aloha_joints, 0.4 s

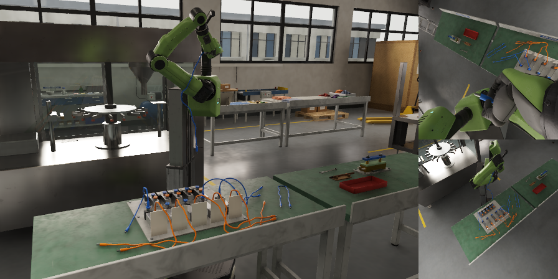R joints 50 133 103 109 -94, 125 -228 1660, -29 89 -36, 55 -15 -82, 0, tips 18 35 106, 19 56 107, 7 45 62, -11 44 55. Torso joints 894. Base. Camera 575 -1992 1629, -24 94 -24, 97 25 1
[0.876, 2.320, 1.802, 1.902, -1.632, 0.00, 0.018, 0.035, 0.106, 0.019, 0.056, 0.107, 0.007, 0.045, 0.062, -0.011, 0.044, 0.055, 0.894, 0.000, 0.000, 0.000]

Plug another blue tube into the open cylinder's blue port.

[0.802, 2.382, 1.845, 1.908, -1.425, 0.00, 0.020, 0.047, 0.100, 0.022, 0.043, 0.098, 0.007, 0.045, 0.061, -0.011, 0.044, 0.055, 0.894, 0.000, 0.000, 0.000]
